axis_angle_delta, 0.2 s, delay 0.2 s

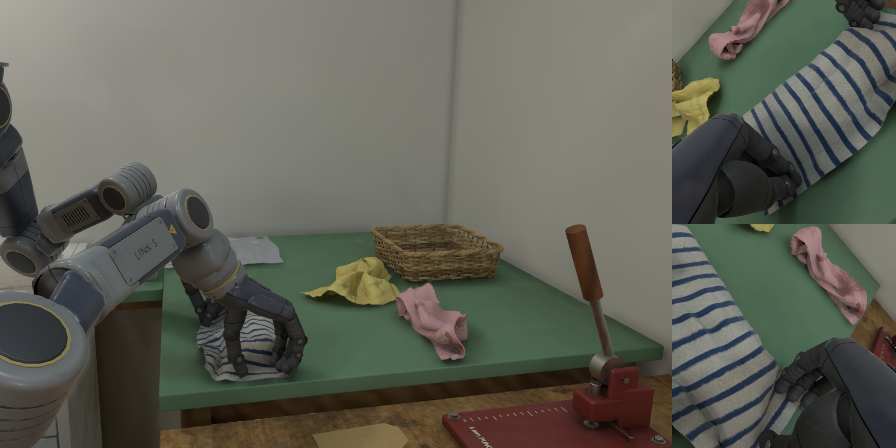R 482 -74 18, 0 0 -100, 95 30 0, 36, tips 15 21 124, 21 72 126, 4 72 126, -12 73 122, -27 75 109. L 420 123 16, 0 0 -100, -98 18 0, 0, tips 14 -48 124, 22 -52 126, 5 -48 126, -13 -47 122, -28 -49 109. Base. Camera 372 -865 385, 25 94 -21, 97 -26 2

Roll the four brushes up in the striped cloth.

right position: 0.0 0.0 0.0; thumb: 0.0 0.0 0.0; ring: 0.0 0.0 0.0; little: 0.0 0.0 0.0
left position: -1.1 0.2 0.0; rotation: 0.15 0.94 -0.31 0.1; thumb: 0.6 -3.7 -2.2; index: -0.4 2.3 -1.2; middle: 0.0 1.3 -0.7; ring: 0.0 0.0 0.0; little: 0.0 0.0 0.0
